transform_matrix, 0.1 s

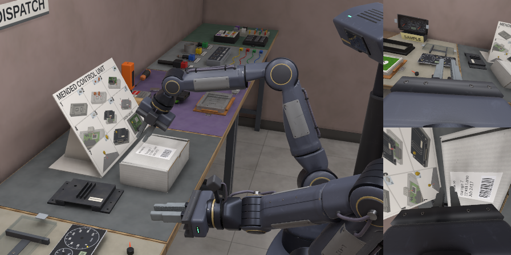R 620 -244 121, 46 -1 -89, -89 1 -46, 13. L 414 187 163, 98 4 -18, 5 -100 7, 16. Base. Camera 121 1017 788, 23 -88 -42, -96 -27 3
right matrix: -0.011 -0.886 0.464 0.620 -1.000 0.009 -0.007 -0.244 0.002 -0.464 -0.886 0.121; gripper: 0.013
left matrix: 0.173 0.049 0.984 0.414 0.080 -0.996 0.036 0.187 0.982 0.073 -0.176 0.163; gripper: 0.016
base: 0.000 0.000 0.000

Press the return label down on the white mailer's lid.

right matrix: -0.010 -0.885 0.465 0.620 -1.000 0.008 -0.005 -0.244 0.000 -0.465 -0.885 0.121
left matrix: 0.173 0.049 0.984 0.414 0.080 -0.996 0.035 0.187 0.982 0.073 -0.176 0.163
